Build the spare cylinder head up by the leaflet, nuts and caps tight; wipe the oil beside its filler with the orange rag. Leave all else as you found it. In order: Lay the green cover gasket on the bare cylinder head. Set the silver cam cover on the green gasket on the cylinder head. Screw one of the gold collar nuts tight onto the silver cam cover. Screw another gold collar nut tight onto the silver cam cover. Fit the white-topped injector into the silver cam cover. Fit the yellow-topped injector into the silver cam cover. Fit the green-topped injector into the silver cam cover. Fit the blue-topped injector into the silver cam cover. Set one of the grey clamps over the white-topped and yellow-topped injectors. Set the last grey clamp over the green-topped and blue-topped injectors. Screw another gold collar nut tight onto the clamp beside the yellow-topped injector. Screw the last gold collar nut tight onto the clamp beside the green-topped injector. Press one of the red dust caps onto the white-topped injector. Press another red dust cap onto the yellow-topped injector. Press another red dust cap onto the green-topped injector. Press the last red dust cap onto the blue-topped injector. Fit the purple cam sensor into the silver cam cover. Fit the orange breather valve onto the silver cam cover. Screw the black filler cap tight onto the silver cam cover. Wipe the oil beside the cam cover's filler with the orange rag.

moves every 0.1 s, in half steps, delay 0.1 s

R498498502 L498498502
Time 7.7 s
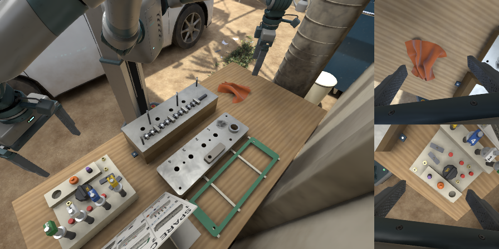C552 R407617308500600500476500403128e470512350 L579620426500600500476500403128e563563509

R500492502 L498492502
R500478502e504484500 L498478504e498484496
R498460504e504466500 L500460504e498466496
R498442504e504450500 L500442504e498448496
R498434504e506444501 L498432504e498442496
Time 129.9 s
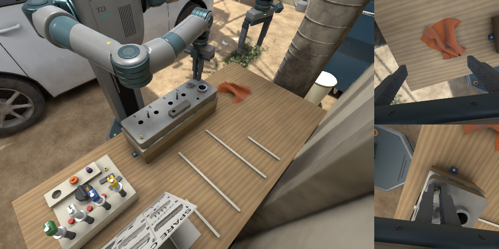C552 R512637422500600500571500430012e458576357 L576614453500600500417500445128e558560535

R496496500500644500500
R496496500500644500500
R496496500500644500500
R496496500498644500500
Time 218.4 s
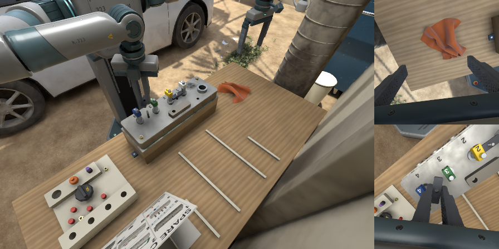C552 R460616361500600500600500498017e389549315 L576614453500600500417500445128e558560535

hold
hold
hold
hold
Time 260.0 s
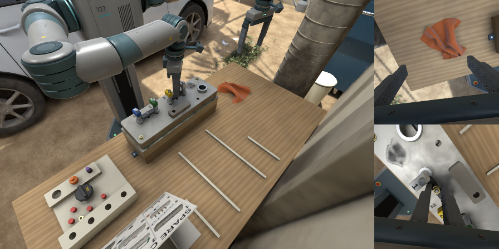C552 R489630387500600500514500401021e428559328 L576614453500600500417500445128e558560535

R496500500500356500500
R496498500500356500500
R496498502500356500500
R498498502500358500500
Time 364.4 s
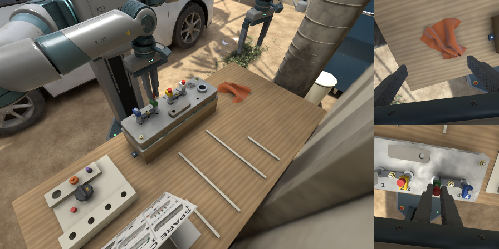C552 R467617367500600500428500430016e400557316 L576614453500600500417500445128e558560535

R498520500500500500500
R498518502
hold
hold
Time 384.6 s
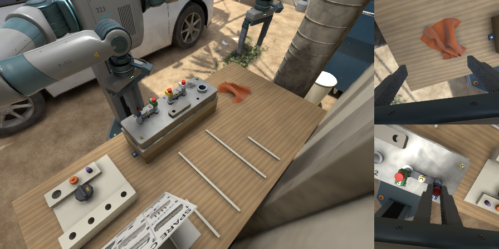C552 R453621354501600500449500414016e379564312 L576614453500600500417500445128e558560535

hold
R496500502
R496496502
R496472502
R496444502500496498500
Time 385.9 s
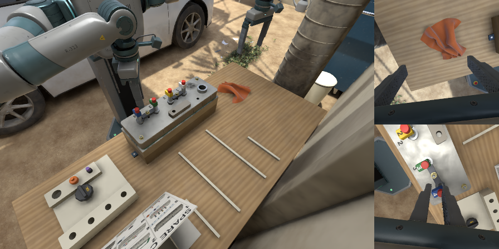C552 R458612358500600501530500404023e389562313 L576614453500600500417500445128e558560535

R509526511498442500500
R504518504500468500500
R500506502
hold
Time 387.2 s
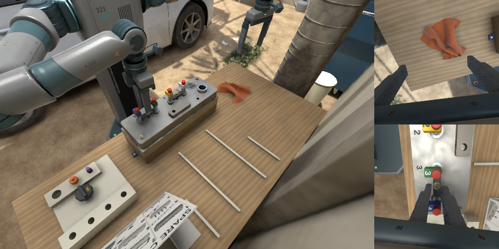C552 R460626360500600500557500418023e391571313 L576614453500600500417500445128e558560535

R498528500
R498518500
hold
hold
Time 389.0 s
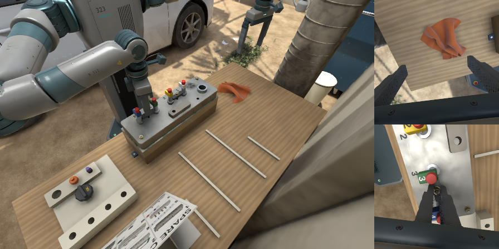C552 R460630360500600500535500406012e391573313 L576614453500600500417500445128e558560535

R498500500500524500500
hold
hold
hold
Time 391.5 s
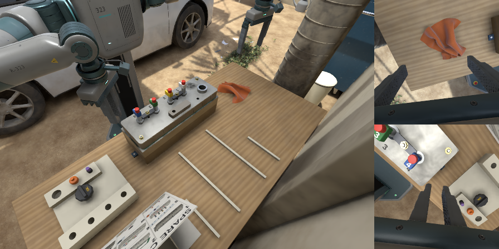C552 R433622339501600500475501403023e349566313 L576614453500600500417500445128e558560535

R387580418498558500503
R387580418498558502500
R392582423498556502500
R400584428500552502500
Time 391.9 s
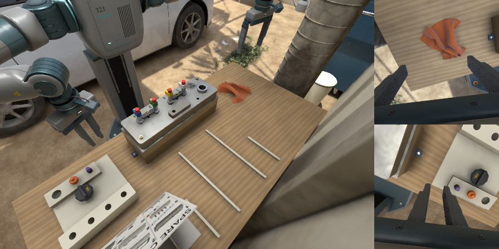C552 R415636325500600500445500416026e328572320 L576614453500600500417500445128e558560535

R420590444500542500500e434514535
R450598464
R474586483
R489556495
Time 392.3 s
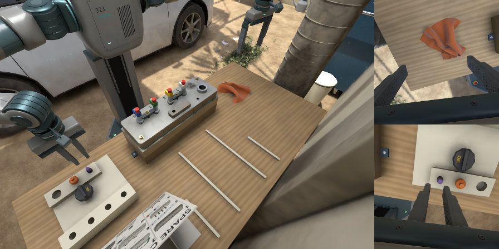C552 R403651316500600501428501430026e319574324 L576614453500600500417500445128e558560535

R496524500
R500506502498500500500
R500500502
hold
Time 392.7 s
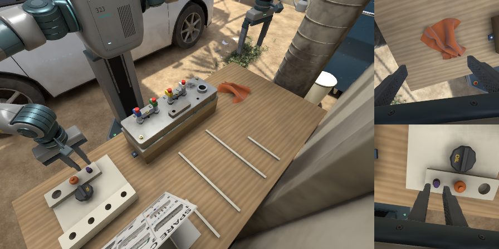C552 R402656316500600500428500431026e318575325 L576614453500600500417500445128e558560535

R500502500
R500518500
R502536500
R502542502
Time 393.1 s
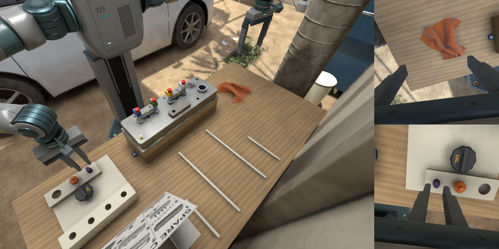C552 R402657316500600500428500431026e319576324 L576614453500600500417500445128e558560535

R500538502
R498530500
R498526500
R498518502
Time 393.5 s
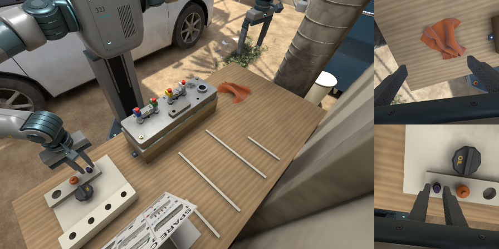C552 R403664315500600500428500431026e320578324 L576614453500600500417500445128e558560535

hold
R500502502
R500500502500500500474
R500498502
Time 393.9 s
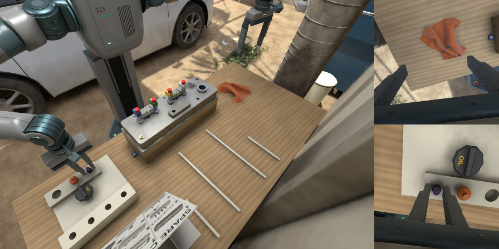C552 R403666315500600500428500431026e320578324 L576614453500600500417500445128e558560535

hold
hold
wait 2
R500466502
R500432502
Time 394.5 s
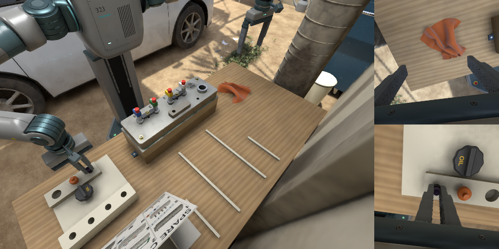C552 R403666316500600500428500431012e320578324 L576614453500600500417500445128e558560535

R500402500
R498390502
R498384502
R498382502e498466498
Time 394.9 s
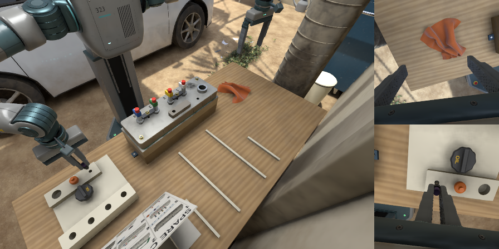C552 R403651315500600500428500431012e318574325 L576614453500600500417500445128e558560535

R500382502
R498382502
R498384502
R498384502
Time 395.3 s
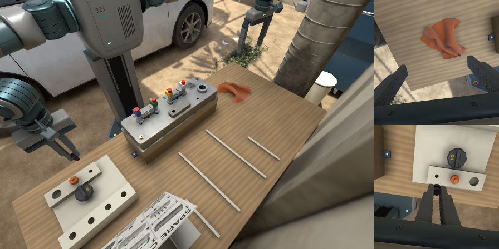C552 R403632316500600500428500431012e318569325 L576614453500600500417500445128e558560535

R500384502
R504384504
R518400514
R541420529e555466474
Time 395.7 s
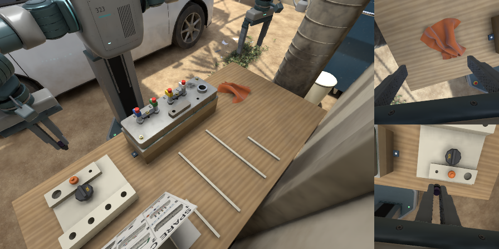C552 R403613316501600500428500431012e321564323 L576614453500600500417500445128e558560535

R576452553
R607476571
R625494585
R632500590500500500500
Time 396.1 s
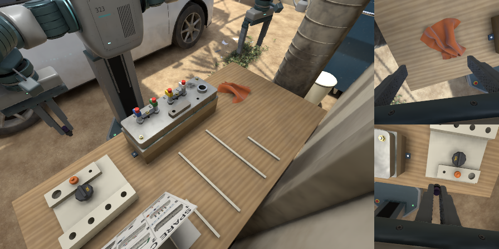C552 R415605324500600500428500431000e337560317 L576614453500600500417500445128e558560535

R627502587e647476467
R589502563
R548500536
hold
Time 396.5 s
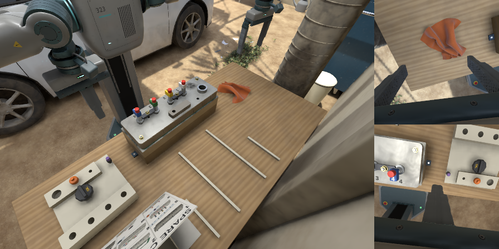C552 R434606337499600499428499431000e356556313 L576615453500600500417500445128e558561535

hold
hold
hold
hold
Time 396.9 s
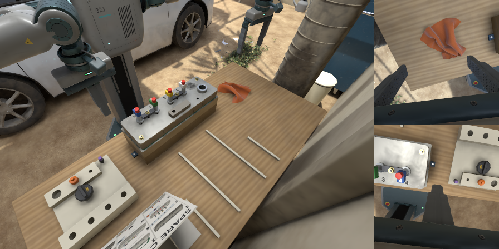C552 R435606337500600500428500431000e356556313 L576614453500600500417500445128e558560535

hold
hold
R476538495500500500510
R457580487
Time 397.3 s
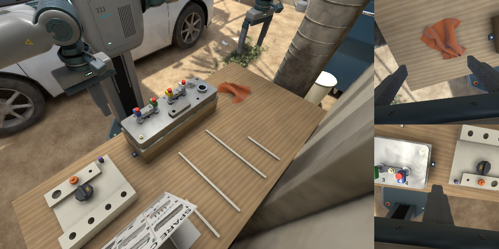C552 R435606337500600500428500431000e356557313 L576614453500600500417500445128e558560535

R440614481
R434624478500500500506
R434624478
R434626480500500500505
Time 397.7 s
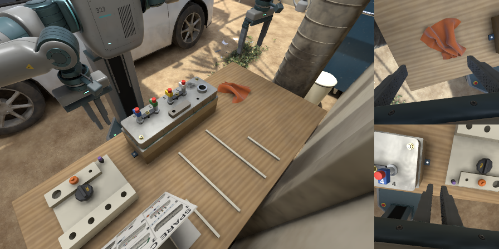C552 R427623334500600500428500431016e343567315 L576614453500600500417500445128e558561535

R436626480
R434626480500500500505e427540526
R434626478
R438618481
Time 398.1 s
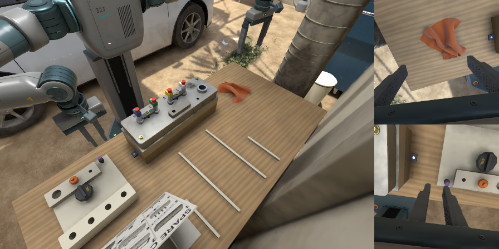C552 R417644331499600500428500431026e331575319 L576614453500600500417500445128e558561535

R455584487
R475546493
hold
hold
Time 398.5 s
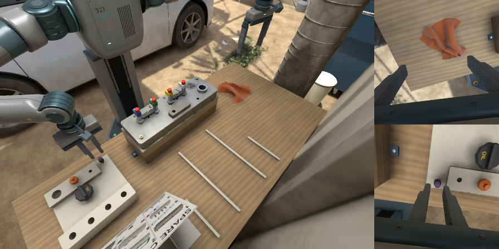C552 R410658328499600500428500431026e326578321 L576614453500600500417500445128e558561535

hold
hold
R498518502498500498500
R498536500
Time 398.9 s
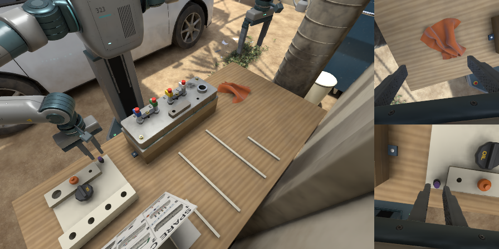C552 R410658328500600500428500431026e326578321 L576614453500600500417500445128e558561535

R498544502
R498538500
R500532502
R500526502
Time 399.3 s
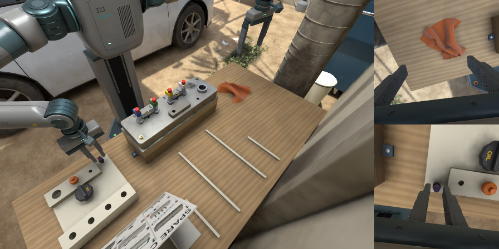C552 R410665328500600500428500431026e326580321 L576614453500600500417500445128e558561535

R500518502
hold
R498502500
R498500500500498500474
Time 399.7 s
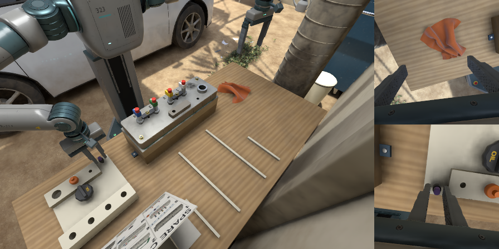C552 R410668328500600500428500431026e327581321 L576614453500600500417500445128e558561535

hold
hold
hold
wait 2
R498466502
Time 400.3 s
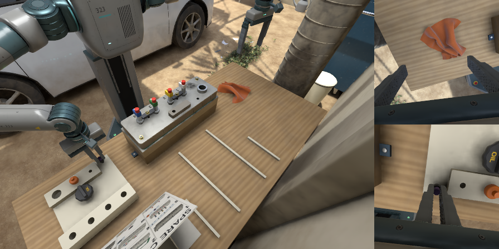C552 R410668328500600500429500430012e327581321 L576614453500600500417500445128e558561535

R498432502
R498398502
R498386504
R498380502e494458499
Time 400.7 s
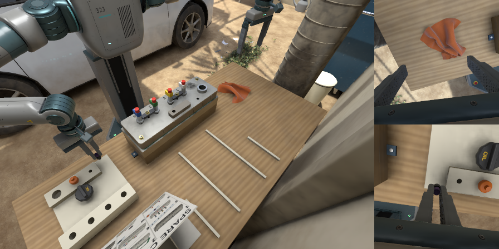C552 R409655328501600499428500430012e325577321 L576614453500600500417500445128e558561535

R498380502e498456498
R500380502
R498380502
R498380502
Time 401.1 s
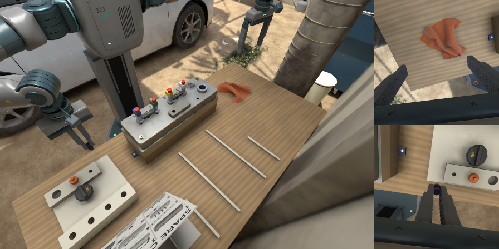C552 R409635328501600499429500430012e324570321 L576614453500600500417500445128e558561535

R498380502
R500380502
R505384507
R528402519
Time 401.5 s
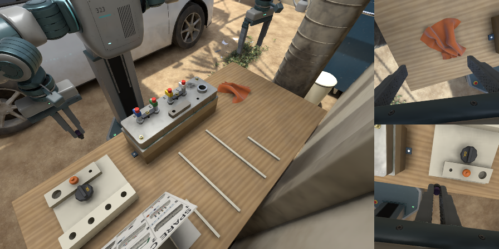C552 R410616328501600500429500430012e326565321 L576614453500600500417500445128e558561535

R556426537e576462471
R592456557e615462461
R621476570
R636488580
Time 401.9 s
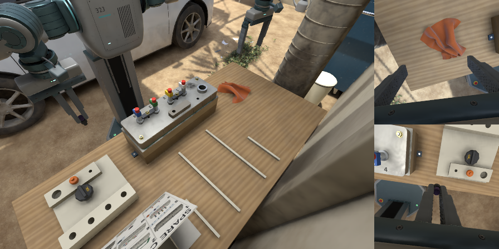C552 R422607336500600500429500430012e342559316 L576614453500600500417500445128e558561535

R641492585
R643492587
R643494587
R643494587e676472508
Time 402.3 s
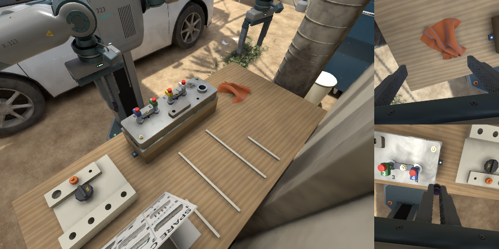C552 R445605349500600500429499430012e371554312 L576614453500600500417500445128e558561535

R641494585
R641492585
R641494585
R641494585
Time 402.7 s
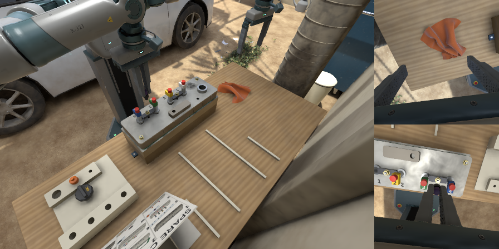C552 R469605363499600500429499430012e399550317 L576614453500600500417500445128e558560535

R641494585
R641492585
R639494585
R632502578
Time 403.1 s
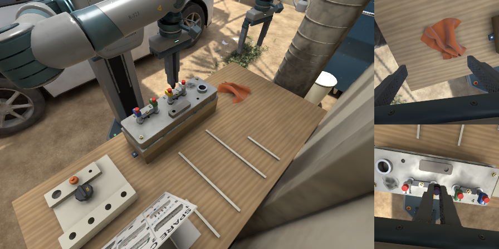C552 R492604378499600500429499430012e424548328 L576614453500600500417500445128e558560535

R619514570e612502577
R592536553
R564560538
R534584518
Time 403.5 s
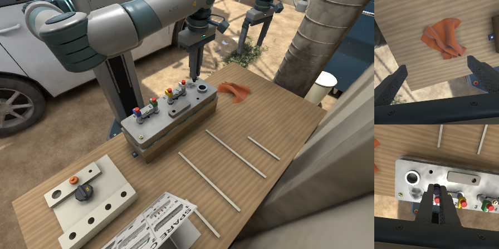C552 R509608388499600500429499430012e440550339 L576614453500600500417500445128e558560535

R513596508
R502574500
R498542500
hold
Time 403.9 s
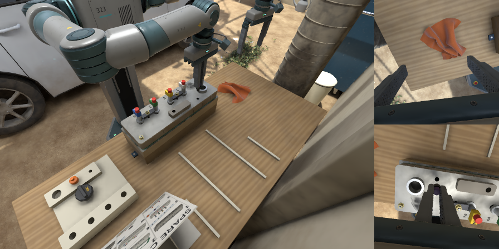C552 R511621389500600500429500430012e442558339 L576614453500600500417500445128e558560535

hold
hold
hold
hold
hold
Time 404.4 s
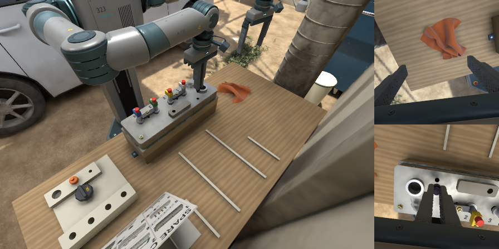C552 R511622389500600500429500430012e442558339 L576614453500600500417500445128e558560535

R496498500
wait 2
R496514498498502500500
R498532496
R498544496
R500546496
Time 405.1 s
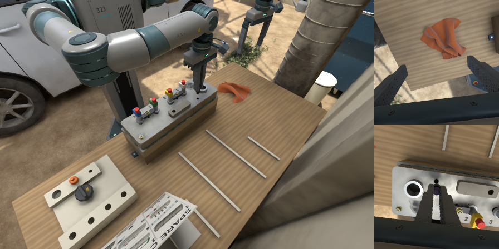C552 R511626389500600499428500431012e442560339 L576614453500600500417500445128e558560535

R500538496
R498530498
R496524500
R496520500
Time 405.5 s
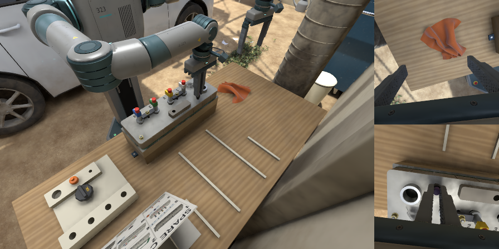C552 R512631388500600499428500431012e442564339 L576614453500600500417500445128e558560535

hold
R496506498500500500500
hold
hold
